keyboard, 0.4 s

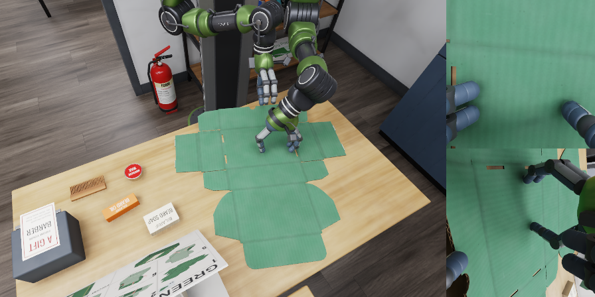R 141 582 589, 9 66 -75, 9 -75 -65, 80, tips 0 -54 143, 12 43 145, -12 43 145. L 174 658 461, 3 99 -13, -99 2 -12, 70, tips 0 44 144, 12 -43 145, -12 -43 145. Base. Camera 1517, 1 82 57, 100 -1 0

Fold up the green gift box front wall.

R> s1 x31 thumb 0 6 -1 L> f1 s1 z2
